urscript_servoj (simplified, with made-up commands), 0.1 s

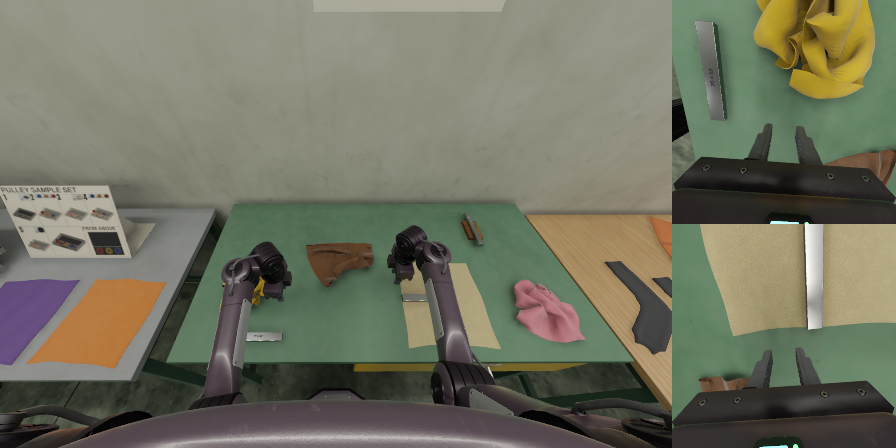R joints 15 0 6 78 -42 -93 -53, 512 -212 942, 0 0 -100, -100 2 0, 33. L joints 5 -5 8 89 -57 -97 -41, 451 179 946, -1 0 -100, 100 -2 -1, 33. Torso joints 944. Base. Head 0 49. Camera 134 -1 1652, 66 0 -75, 0 -100 0
right: servoj([0.2537, -0.0043, 0.1101, 1.3530, -0.7359, -1.6173, -0.9214])
right: rq_move(180)
left: servoj([0.0916, -0.0920, 0.1340, 1.5563, -1.0009, -1.6939, -0.7197])
left: rq_move(180)
set_torso([0.944])
set_base([0.000, 0.000, 0.0000])
set_head([-0.0016, 0.8494])

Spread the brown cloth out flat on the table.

right: servoj([0.3169, -0.0105, 0.0249, 1.2745, -0.6906, -1.5946, -0.8814])
left: servoj([0.2295, -0.0609, 0.0293, 1.3947, -0.9310, -1.6500, -0.6739])
set_base([0.000, 0.000, -0.0001])
set_head([-0.0045, 0.8470])
